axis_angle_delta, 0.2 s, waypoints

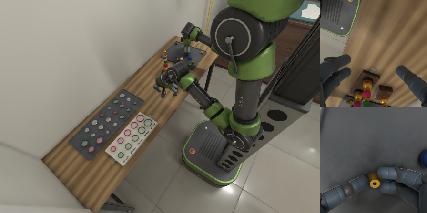R 517 -336 826, 0 0 -100, -52 85 0, 13, tips 0 -16 129, 12 14 130, -12 14 131. L 374 144 937, 10 -25 -96, 93 36 0, 71, tips 0 45 145, 12 -43 146, -12 -43 147. Base. Camera 29 603 1629, 38 -42 -82, -82 -57 -8

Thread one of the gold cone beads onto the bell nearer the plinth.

right position: 0.0 0.0 1.2; gripper: 1.1; thumb: 0.0 0.1 0.0; index: 0.0 -0.1 0.0; middle: 0.0 -0.1 0.0
left position: 0.0 0.0 0.0; gripper: 7.2; thumb: 0.0 0.0 0.0; index: 0.0 0.0 0.0; middle: 0.0 0.0 0.0
base: 0.0 0.0 0.0
